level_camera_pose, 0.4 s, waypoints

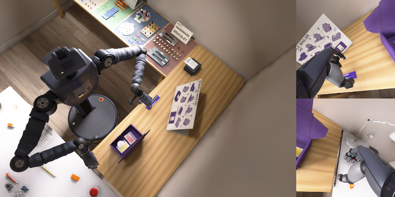R -219 1483 95, 0 100 1, 53 0 -85, 52, tips 14 13 125, 21 80 125, 3 80 125, -13 81 121, -28 83 109. L 129 1505 502, 0 100 0, -88 0 47, 47, tips 15 -5 123, 15 -89 125, 6 -44 74, -10 -40 66, -22 -39 60. Base. Camera 1683, 10 93 35, 99 -10 0
R445871274500600501553500415052t500500500i500500500m500500500r500500500l500500500 L532876375500600500412500547047t500500500i500500500m500500500r500500500l500500500 B500500500

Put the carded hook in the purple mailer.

Rr500501500l500501500 L540879384500600500415500553036t500491486i500508487r500499500l500500501
